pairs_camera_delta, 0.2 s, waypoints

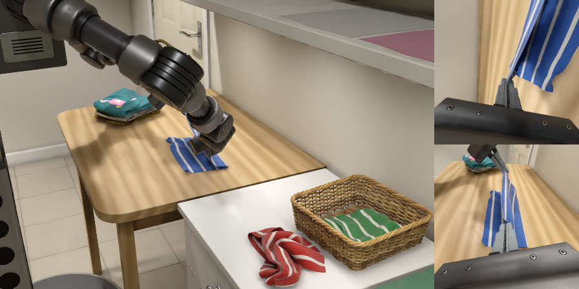R -37 -3 1490, -18 12 98, 88 -42 21, 2. L -112 -116 1703, 65 59 48, -70 71 7, 2. Camera 691, -2 -91 -40

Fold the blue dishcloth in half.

R: position x=+13 y=-11 z=+0 rotation rx=-0.3 ry=+0.7 rz=+2.1 grip=-1 | L: position x=+14 y=-13 z=+0 rotation rx=+1.7 ry=-0.6 rz=+0.1 grip=-2
